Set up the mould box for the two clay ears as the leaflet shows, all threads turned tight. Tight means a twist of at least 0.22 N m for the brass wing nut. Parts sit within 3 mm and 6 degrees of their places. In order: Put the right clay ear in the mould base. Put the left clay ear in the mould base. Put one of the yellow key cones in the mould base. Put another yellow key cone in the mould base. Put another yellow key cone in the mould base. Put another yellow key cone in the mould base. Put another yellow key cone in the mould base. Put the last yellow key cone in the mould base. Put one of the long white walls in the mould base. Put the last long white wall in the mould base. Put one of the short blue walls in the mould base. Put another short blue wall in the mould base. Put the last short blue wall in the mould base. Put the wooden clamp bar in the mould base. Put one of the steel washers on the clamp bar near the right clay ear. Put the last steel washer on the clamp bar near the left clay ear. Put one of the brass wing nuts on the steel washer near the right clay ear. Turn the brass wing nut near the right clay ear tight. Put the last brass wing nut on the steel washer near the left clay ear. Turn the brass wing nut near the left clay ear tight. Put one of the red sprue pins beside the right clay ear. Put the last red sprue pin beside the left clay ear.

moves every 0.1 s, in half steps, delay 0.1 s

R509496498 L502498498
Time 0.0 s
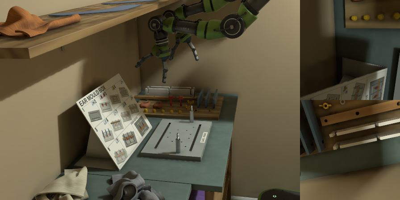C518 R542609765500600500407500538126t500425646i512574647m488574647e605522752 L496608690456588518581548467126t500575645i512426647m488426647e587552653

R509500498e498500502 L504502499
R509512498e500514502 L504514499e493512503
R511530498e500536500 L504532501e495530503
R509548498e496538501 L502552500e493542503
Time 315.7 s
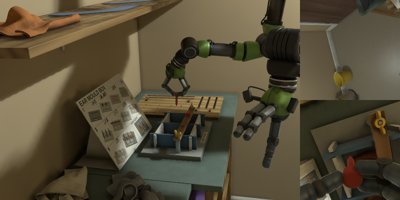C518 R523630658501600500589500455013t500485628i512515630m488515630e625576655 L550589437448569450550572548126t500575645i512426647m488426647e632560514

R508500365498482500500
R508500365498482500500
R508502367498484500500
R509504369498484500500t500505498i500494497
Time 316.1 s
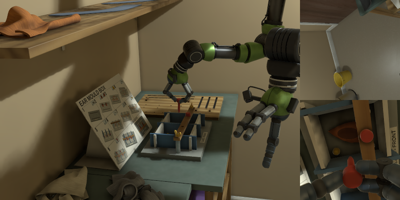C518 R524630635501600500593500463013t500485628i512515630m488515630e623576652 L550589437448569450550572548126t500575645i512426647m488426647e632560514

R508510387498486500500
R506516416498490500500
R506518450498494500500
R502512478
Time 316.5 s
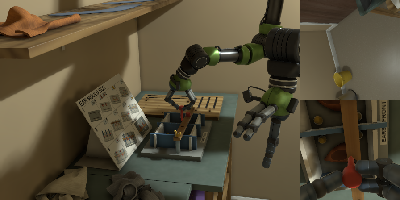C518 R525632616501600500596499471013t500485629i512514630m488514630e619575648 L550589437448569450550572548126t500575645i512426647m488426647e632560514

hold
hold
hold
hold
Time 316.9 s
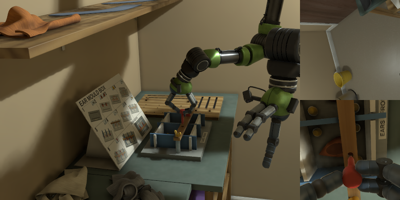C518 R525633613501600500596499472013t500485629i512514630m488514630e619575647 L550589437448569450550572548126t500575645i512426647m488426647e632560514

hold
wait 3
R502502502
R500506502
R500510502498498500500
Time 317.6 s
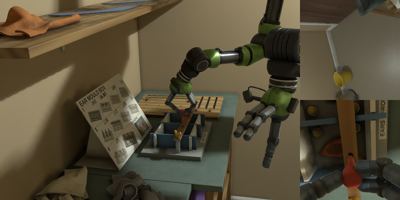C518 R525633613501600500596499472013t500485629i512514630m488514630e619575647 L550589437448569450550572548126t500575645i512426647m488426647e632560514

R500512502
R502514502
R502514502500500500500
R502514502
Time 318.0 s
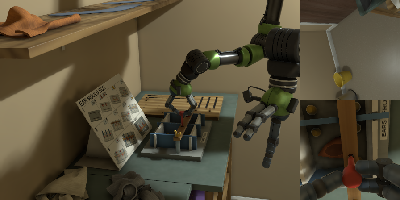C518 R525636613501600499596499473013t500485629i512514630m488514630e619575647 L550589437448569450550572548126t500575645i512426647m488426647e632560514

R502512502
R502512502
R502512502
R502514502
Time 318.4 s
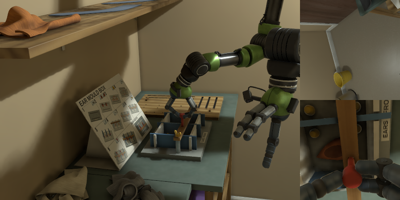C518 R525638613501600499596499473013t500485629i512514630m488514630e618575647 L550589437448569450550572548126t500575645i512426647m488426647e632560514

R502514502
R502514502
R502514502
R502514502
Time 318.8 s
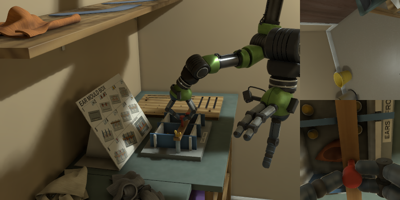C518 R525641613501600499596499473013t500485629i512514630m488514630e618575647 L550589437448569450550572548126t500575645i512426647m488426647e632560514

R502514502
R502514502
R502514502
R502514502
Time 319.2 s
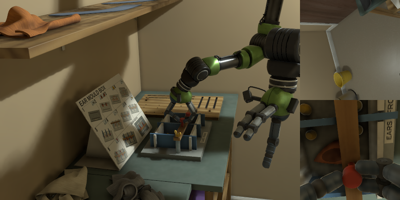C518 R525643613501600499596499473013t500485629i512514630m488514630e618575647 L550589437448569450550572548126t500575645i512426647m488426647e632560514

R502514502
R502512502
R502512502
R502514502
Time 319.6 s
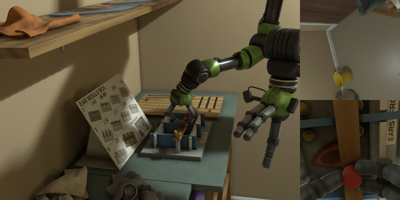C518 R525646613501600499596499473013t500485629i512514630m488514630e618574647 L550589437448569450550572548126t500575645i512426647m488426647e632560514

R502514502
R502512502
hold
hold
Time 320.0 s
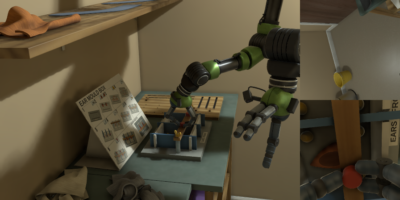C518 R525648613501600499596499473013t500485629i512514630m488514630e617574647 L550589437448569450550572548126t500575645i512426647m488426647e632560514

hold
Rt500504499i500496498m500497499
Rt500501499i500498499m500499499
Rt500499500i500501500m500501500
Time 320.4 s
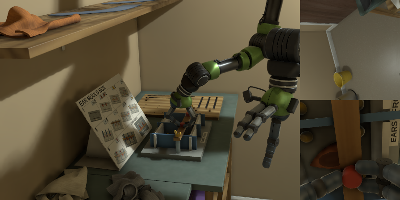C518 R525648613501600499596499473013t500485629i512514630m488514630e617574646 L551589437448569450550572548126t500575645i512426647m488426647e632560514

Rt500498500i500502500m500502500
Rt500497500i500504500m500504500
Rt500496499i500505500m500505500
Rt500488500i500514500m500513500
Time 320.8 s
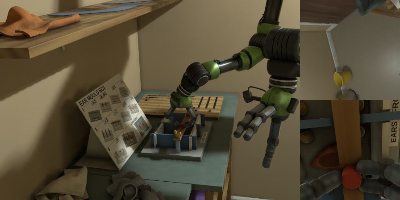C518 R525648613501600499596499473018t500482629i512517630m488517630e617574646 L550589437448569450550572548126t500575645i512426647m488426647e632560514

Rt500481507i500524507m500520507
Rt500479516i500532516m500524516
Rt500480514i500518513m500517513
Rt500487509i500506507m500508507
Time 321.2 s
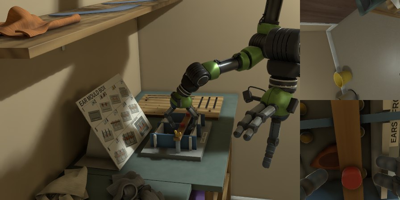C518 R525648613501600499596499473056t500464637i512539638m488536638e617574647 L550589437448569450550572548126t500575645i512426647m488426647e632560514

Rt500493503i500503504m500505503
Ri500503504m500506503
Ri500504503m500507502
Rm500507501
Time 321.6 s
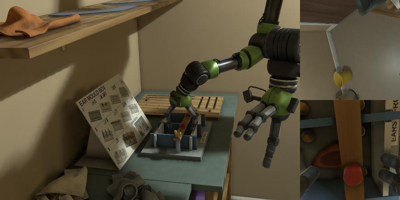C518 R524647613502600499596498473078t500451645i512547646m488544647e617574646 L551589437448569450550572548126t500575645i512426647m488426647e632559514

Ri500504502m500507500
Rm500508500
hold
R506506501m500508500
